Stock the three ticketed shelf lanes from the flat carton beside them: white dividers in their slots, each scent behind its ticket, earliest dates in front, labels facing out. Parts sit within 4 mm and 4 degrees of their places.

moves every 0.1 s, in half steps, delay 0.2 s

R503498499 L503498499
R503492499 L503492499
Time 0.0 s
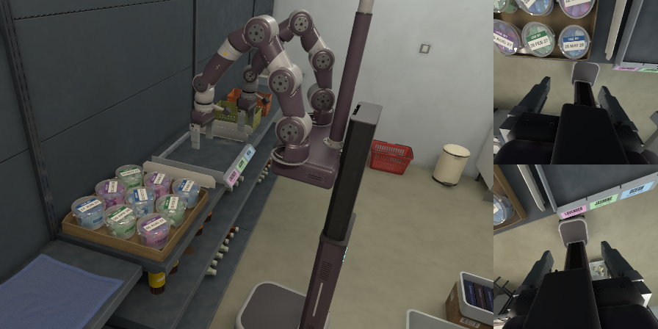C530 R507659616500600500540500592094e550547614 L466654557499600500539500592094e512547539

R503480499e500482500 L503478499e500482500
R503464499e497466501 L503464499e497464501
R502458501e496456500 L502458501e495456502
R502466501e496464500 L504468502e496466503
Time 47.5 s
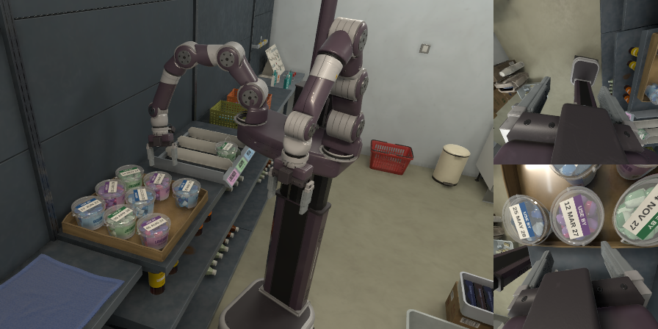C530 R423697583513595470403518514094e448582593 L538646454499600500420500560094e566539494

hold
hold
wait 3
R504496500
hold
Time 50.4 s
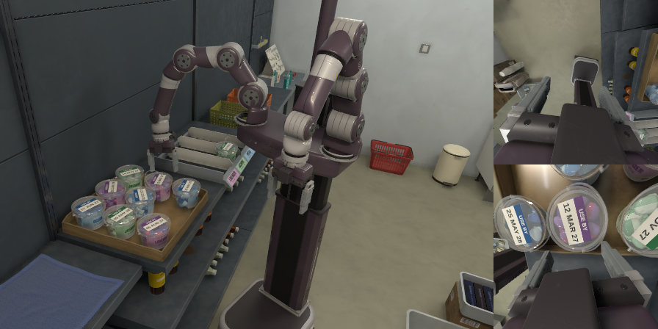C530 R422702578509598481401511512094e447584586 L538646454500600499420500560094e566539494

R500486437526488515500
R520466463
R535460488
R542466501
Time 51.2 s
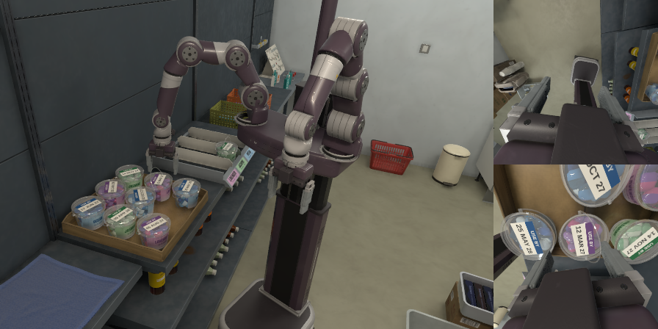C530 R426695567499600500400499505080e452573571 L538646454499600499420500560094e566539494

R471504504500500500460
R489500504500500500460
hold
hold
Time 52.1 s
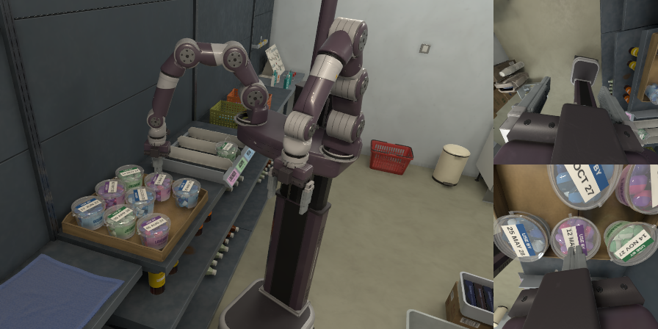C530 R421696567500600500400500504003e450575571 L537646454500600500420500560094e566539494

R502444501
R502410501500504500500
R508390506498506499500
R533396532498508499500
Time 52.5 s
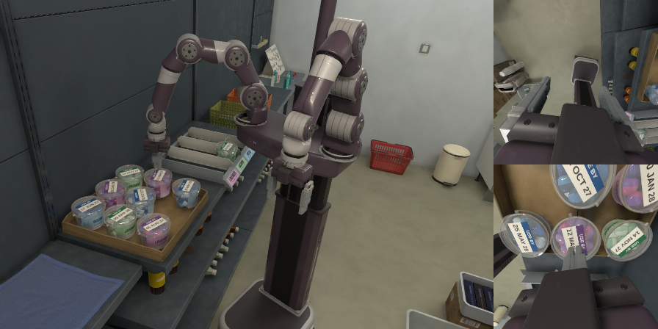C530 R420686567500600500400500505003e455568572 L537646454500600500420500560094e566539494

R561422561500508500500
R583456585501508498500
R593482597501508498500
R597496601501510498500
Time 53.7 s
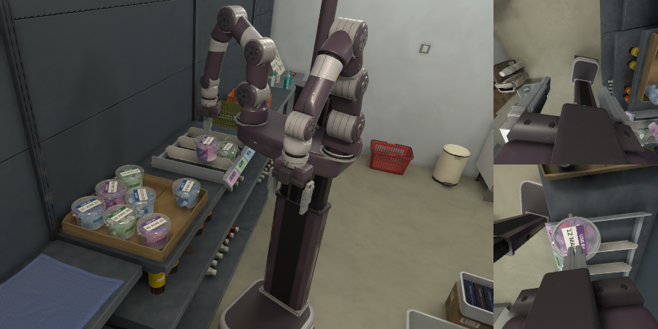C530 R470671620499600499403499524003e488549603 L538646454499600500420500560094e566539494

R523584520503506499500
R505572503503504499500e474562539 Le500500500
R501546498e488546516 Le501500498
R501520498500502500500e498522504
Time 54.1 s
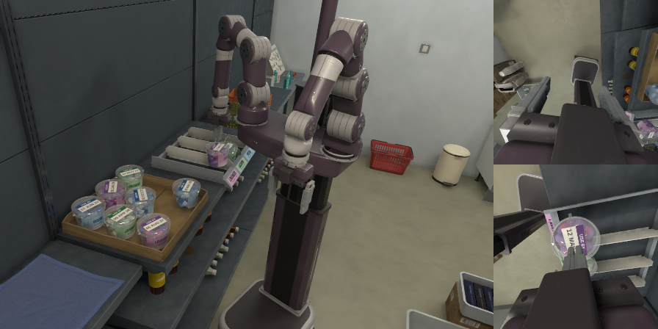C530 R477687627500600500404500528003e485561616 L538645455499600499420500560094e566539494

R504506497e502512496 Le501500503
Re504502497
R503498499
hold
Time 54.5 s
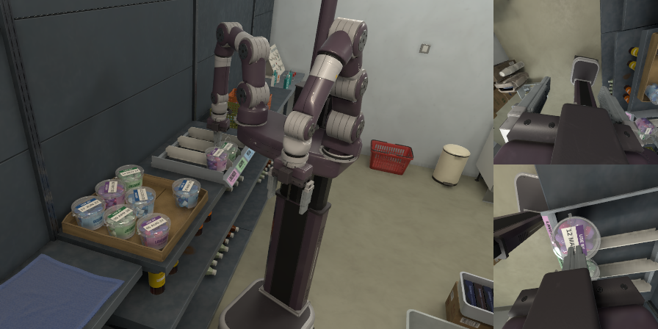C530 R477690626500600500404500529003e484564616 L538646454499600500420500560094e566539494

hold
hold
hold
hold
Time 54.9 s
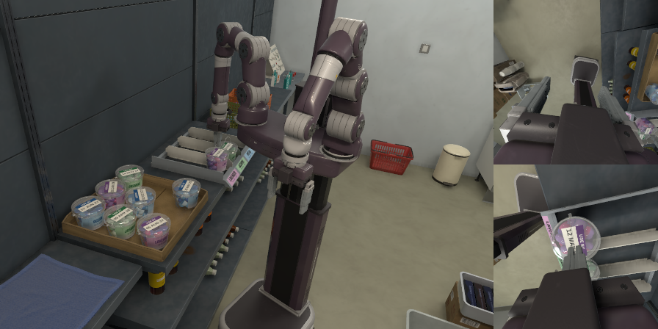C530 R477690627500600500404500529003e484565616 L538646454499600500420500560094e566539494

hold
R501496498
hold
R501498498
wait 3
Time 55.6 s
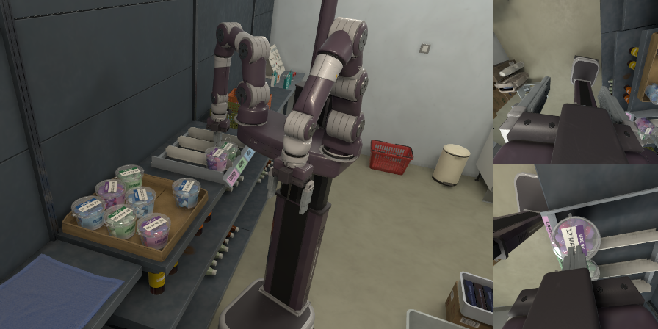C530 R476690626500600500404500529003e484565616 L538646454499600500420500560094e566539494

R503506499e501510498 Le498500499
R504518497e499518502
R504524497e500528500 Le501500503
R501524498e502528496 Le500498500
R500516500e502520496
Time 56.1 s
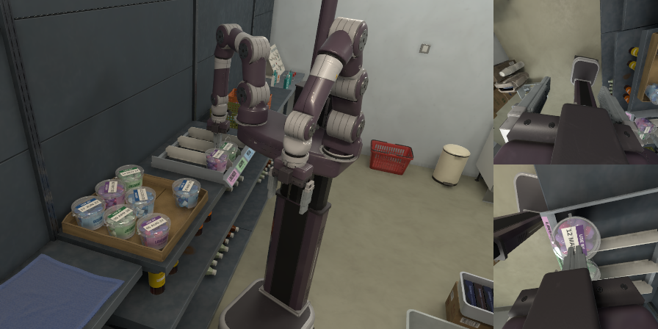C530 R477693626500600500404500529003e484568616 L538646454499600499420500560094e566539494

R503508499e504514495 Le502500501
R503502499
hold
hold
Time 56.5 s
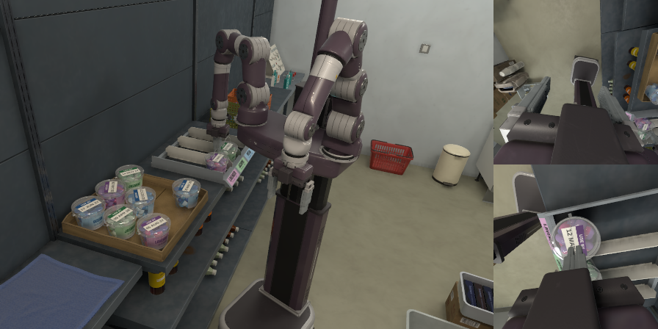C530 R477697626500600500404500529003e484571615 L538646454499600499420500560094e566539494

hold
R500502500500498500519
hold
R502500501
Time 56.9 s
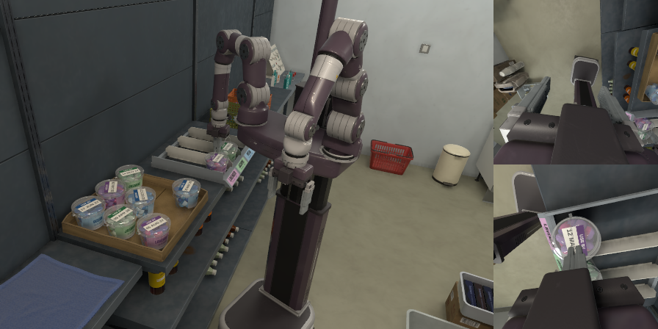C530 R477697626500600500404500529003e484571615 L538646454499600500420500560094e566539494

hold
hold
R501496498
R501492498
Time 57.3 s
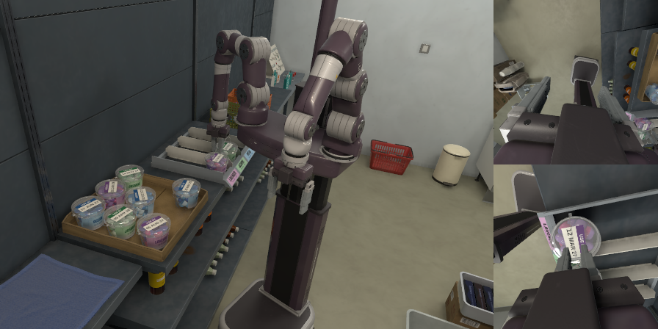C530 R477697626500600500404500528022e484572615 L538646454499600500420500560094e566539494

R498474495
R490456488500500500536
R467454464500498500500
R443464434498496499540
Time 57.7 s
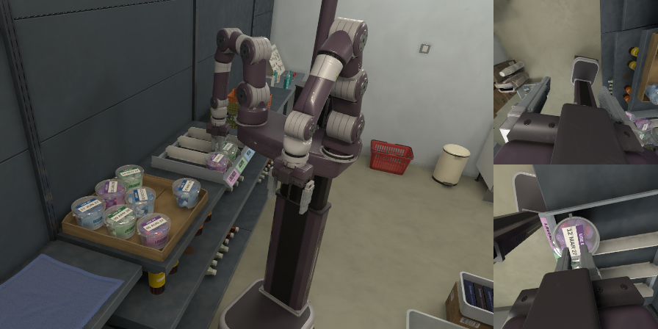C530 R476692625500600501404500528033e485567612 L538646454499600499420500560094e566539494

R423480416498494499536
R413496406497492501500
R408508401499490502500
R409512400497492501500
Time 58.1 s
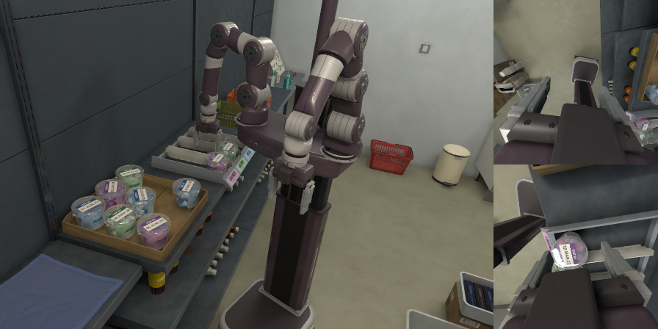C530 R461688609501600501403500524094e477563599 L538646454499600499420500560094e566539494

R410514398497492501500
R410516398496492503500
R409518400498490504500
R411520400496492500500
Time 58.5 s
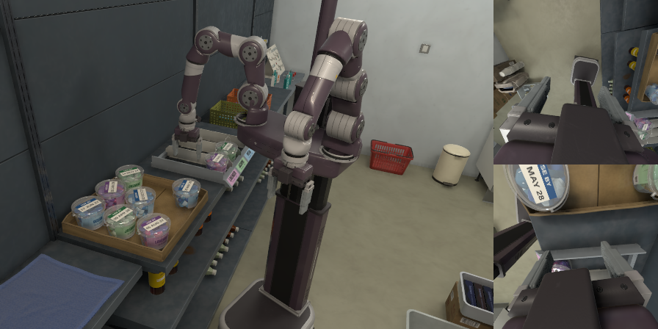C530 R441691589501600501402501518094e465568585 L537646454499600499420500560094e566539494

R414520398483492494500
R414520393470492488500
R423516402464492487500
R435514415464494487500
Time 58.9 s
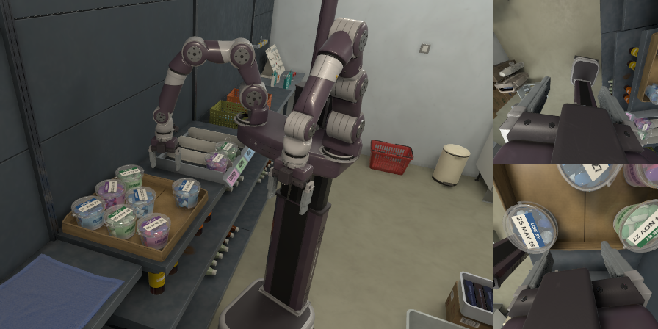C530 R423695567506599492401507512094e453578575 L538646454499600500420500560094e566539494

R454508439471496490500
R472504462480498495500
R487500480
R496500489496500500500
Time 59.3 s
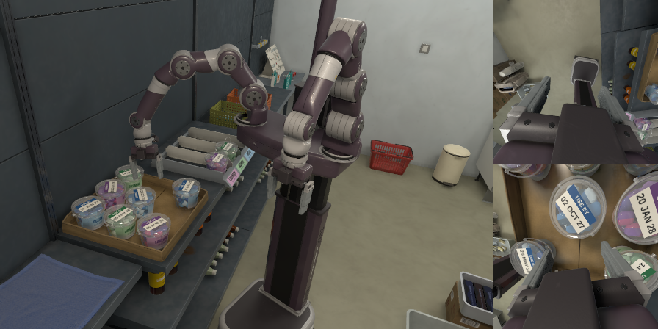C530 R412697554515595474402517506094e446588573 L537646454500600500420500560094e566539494

hold
R501498498
hold
hold
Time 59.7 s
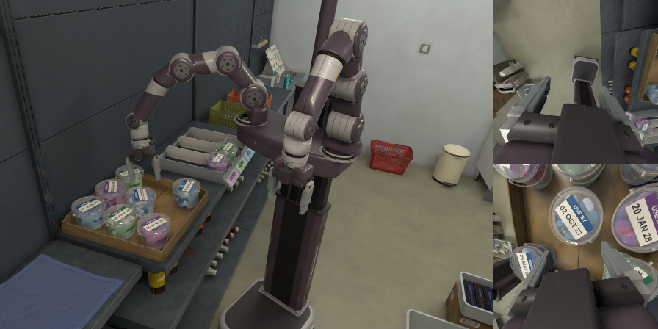C530 R411697552515595472402518506094e446589573 L538646454499600500420500560094e566539494

R502498501
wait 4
R504498502
hold
hold
hold
R504510502498500499500
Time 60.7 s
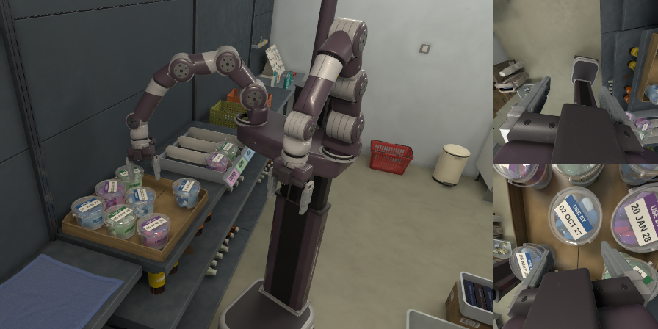C530 R411697552515595472402517506094e446589573 L537646454500600500420500560094e566539494

R504522502
R504536500
R505546498
R505550498
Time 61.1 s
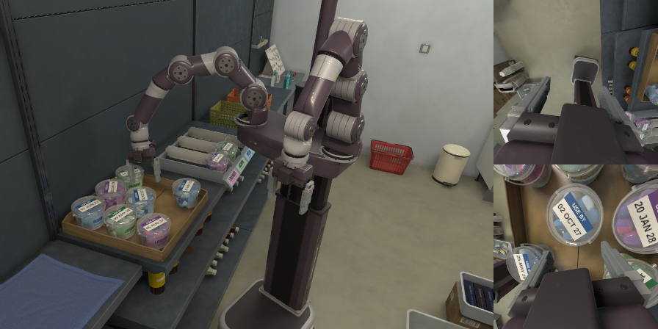C530 R411702552516594471402518506094e444593573 L537646454499600500420500560094e566539494

R506546496
R508528493
R512508488
R510486489
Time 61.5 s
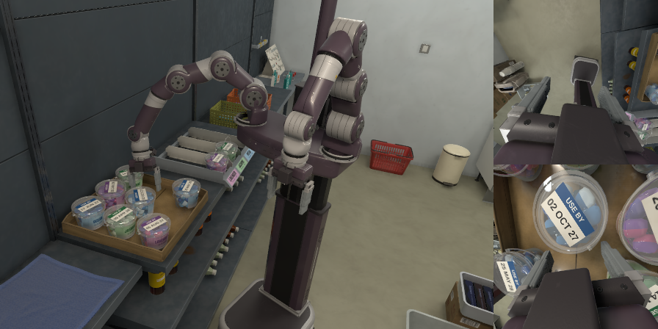C530 R412711551516594471402518505094e443601572 L537646454500600500420500560094e566539494

R503474495
R504462500
R512458504
R515466505
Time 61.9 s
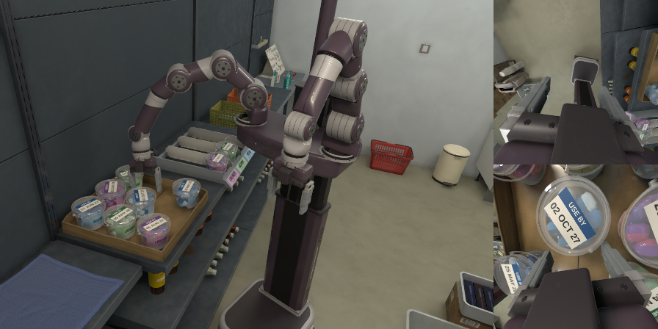C530 R413707550516594471402518506094e444597572 L537646454500600500420500560094e566539494

R511480501504494502500
R479492488514474512500
R452498470526452524500
R462500441532442529500
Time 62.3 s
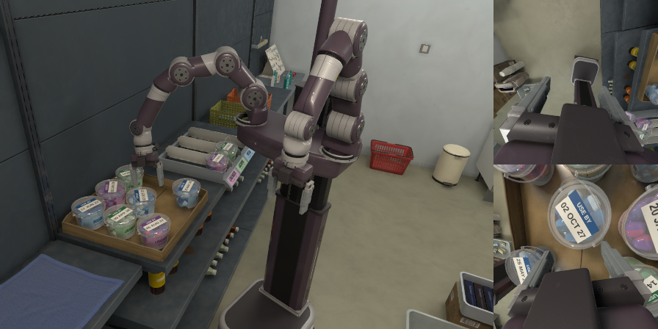C530 R413703550514596476401514499094e445592569 L538646454499600499420500560094e566539494

R490496421531444528500
R517480439520462519500
R535464475507486508500
R540458504
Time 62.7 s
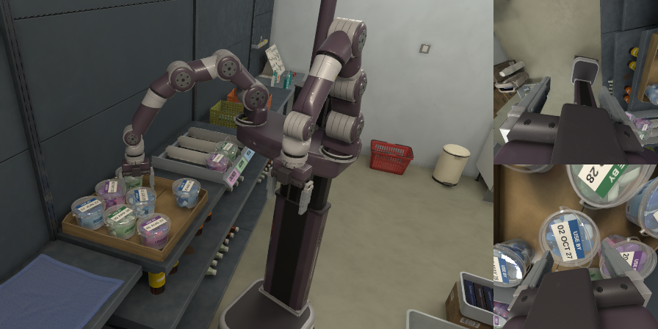C530 R409702537501600499407501465094e449591554 L537646454500600500420500560094e566539494

R538464514e528466507 Le499500497
R525478512
R509488504501500498466
R487498494
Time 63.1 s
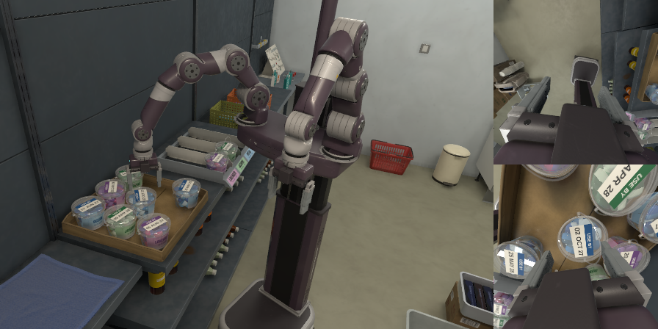C530 R416695538499600499407499464094e455583555 L538646455499600499420500560094e566539494

R469504487500500500460
R476504490500500500460
R492500498500500500460
R502498501499500502476
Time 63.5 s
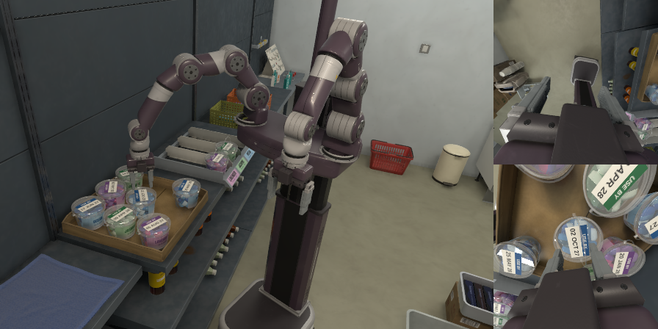C530 R411695536500600500407500464024e453585554 L537646454500600500420500560094e566539494

hold
hold
hold
R502496501
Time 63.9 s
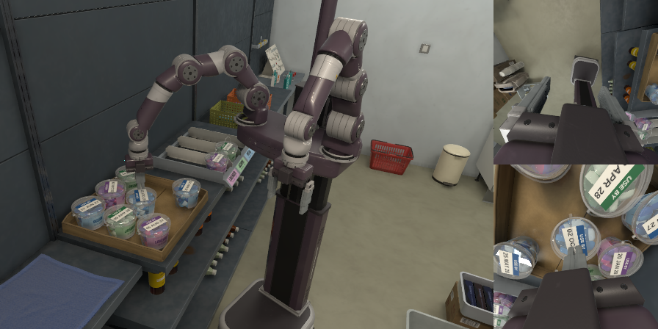C530 R411695536500600500407500464003e453585554 L538646454499600500420500560094e566539494

hold
R502496501500500500500
hold
R502492501
R502472501
